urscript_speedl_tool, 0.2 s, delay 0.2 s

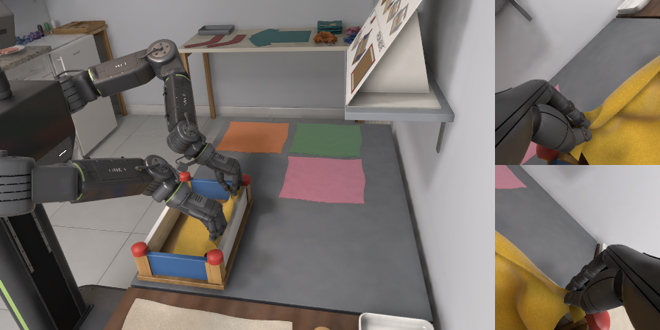R -117 604 700, 16 99 -3, 97 -16 -18, 0, tips 13 33 105, 18 44 106, 4 42 104, -11 38 102, -23 40 92. L -83 620 881, 16 99 -2, -97 16 18, 0, tips 14 -31 104, 19 -42 106, 2 -37 105, -11 -38 103, -24 -40 92. Base. Camera 713, -4 52 85, 100 7 0

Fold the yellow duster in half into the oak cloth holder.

speedl(in_tool([0.001, -0.005, 0.001, -0.05, 0.04, 0.02]), a=5) # right
rq_move(255) # right
set_thumb([0.000, 0.000, 0.000]) # right
set_index([0.000, 0.000, 0.000]) # right
set_middle([0.000, 0.000, 0.000]) # right
set_ring([0.000, 0.000, 0.000]) # right
set_little([0.000, 0.000, 0.000]) # right
speedl(in_tool([0.002, 0.005, 0.003, 0.01, 0.00, 0.01]), a=5) # left
rq_move(255) # left
set_thumb([0.000, 0.000, 0.000]) # left
set_index([0.000, 0.000, 0.000]) # left
set_middle([0.000, 0.000, 0.000]) # left
set_ring([0.000, 0.000, 0.000]) # left
set_little([0.000, 0.000, 0.000]) # left
set_base([0.000, 0.000, 0.00])
